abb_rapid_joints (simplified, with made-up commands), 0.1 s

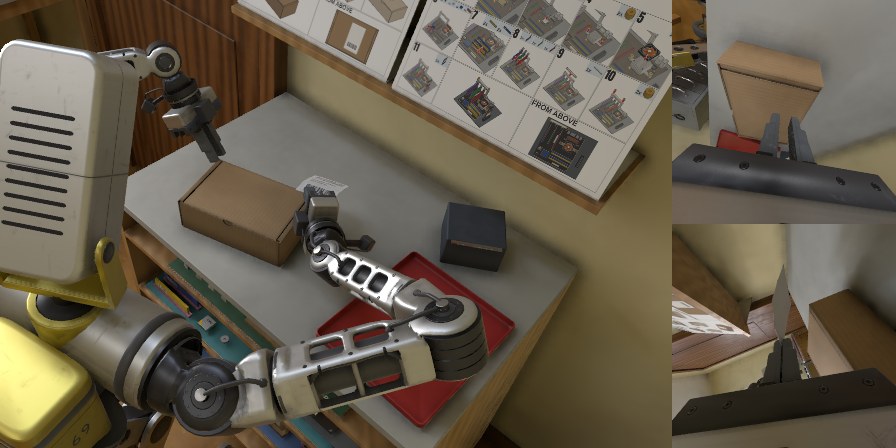R joints 118 51 -134 124 -29 -28 -133, 508 -82 143, 73 65 -18, -22 -3 -98, 0. L joints 109 43 -101 84 124 -74 131, 512 143 136, 4 -47 -88, 100 7 0, 14. Torso joints 297. Base. Camera -213 -483 929, 63 29 -72, 49 -87 7
T_ROB_R: MoveAbsJ [118.4,50.9,-134.2,124.4,-28.6,-28.1,-133.2], v10, fine, tool0;
T_ROB_R: g_MoveTo 0.2;
T_ROB_L: MoveAbsJ [108.6,42.8,-101.4,83.6,123.9,-73.6,131.3], v10, fine, tool0;
T_ROB_L: g_MoveTo 13.8;
Set_torso [296.6];
Set_base [0.0,0.0,0.0];

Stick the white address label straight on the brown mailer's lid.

T_ROB_R: MoveAbsJ [119.3,38.0,-134.2,129.5,-16.0,-44.3,-136.2], v600, fine, tool0;
T_ROB_R: g_MoveTo 0.0;
T_ROB_L: MoveAbsJ [108.6,42.7,-101.4,83.6,123.9,-73.6,131.2], v10, fine, tool0;
